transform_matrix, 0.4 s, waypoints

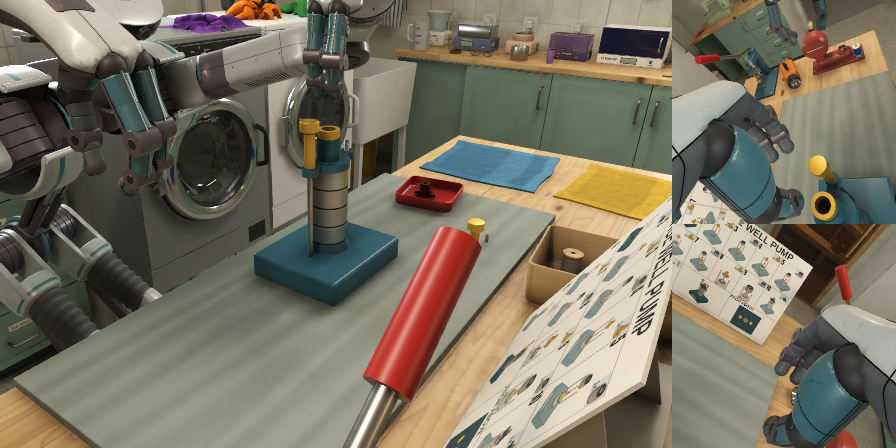R 627 -511 1199, 1 0 -100, 97 -25 1, 49, tips 21 23 153, 34 92 154, 9 93 155. L 715 -185 1224, 0 0 -100, -17 98 0, 44, tips 21 -26 153, 34 -90 154, 9 -90 154. Camera 989 -890 1374, -32 84 -44, 93 36 1
right matrix: 0.253 0.967 0.007 0.627 0.967 -0.253 0.003 -0.511 0.004 0.006 -1.000 1.199; gripper: 0.049; thumb: 0.021 0.023 0.153; index: 0.034 0.092 0.154; middle: 0.009 0.093 0.155
left matrix: -0.985 -0.174 -0.005 0.715 -0.174 0.985 -0.002 -0.185 0.005 -0.001 -1.000 1.224; gripper: 0.044; thumb: 0.021 -0.026 0.153; index: 0.034 -0.090 0.154; middle: 0.009 -0.090 0.154

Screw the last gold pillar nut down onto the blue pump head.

right matrix: 0.253 0.967 0.006 0.627 0.967 -0.253 0.002 -0.510 0.004 0.006 -1.000 1.199; gripper: 0.050; index: 0.034 0.093 0.154; middle: 0.009 0.093 0.154
left matrix: -0.850 -0.527 0.000 0.791 -0.527 0.850 0.000 -0.129 0.000 0.000 -1.000 1.198; thumb: 0.022 -0.025 0.153
